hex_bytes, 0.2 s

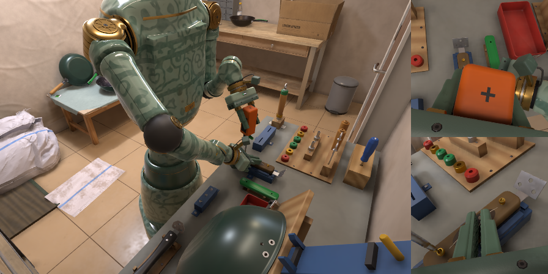R 203 632 693, 81 48 34, 39 0 -92, 6. L 167 476 721, 37 77 -52, -82 2 -57, 42. Base. Camera 700, 0 60 80, 100 0 0

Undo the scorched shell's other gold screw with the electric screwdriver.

800800800800800800EDA8038007FC800800800B5F800800800
